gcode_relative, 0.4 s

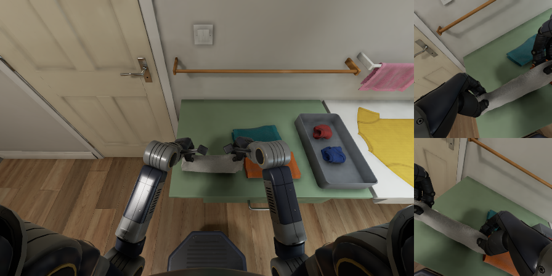R 420 -108 975, -5 21 -98, 100 -1 -6, 2, tips 16 39 123, 21 56 125, 4 56 125, -12 50 120, -27 53 109. L 420 59 969, -5 -21 -98, -100 0 5, 2, tips 15 -40 123, 21 -58 125, 4 -57 125, -13 -53 120, -27 -54 109. Base. Head 0 55. Camera 104 0 1559, 57 0 -82, 0 -100 0

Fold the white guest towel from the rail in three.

T1 G91 G1 X-21.3 Y-0.2 Z-16.2 A0.0 B1.0 C0.4 S0.0
T2 G91 G1 X-21.3 Y-0.1 Z-14.8 A0.0 B1.1 C0.0 S0.0
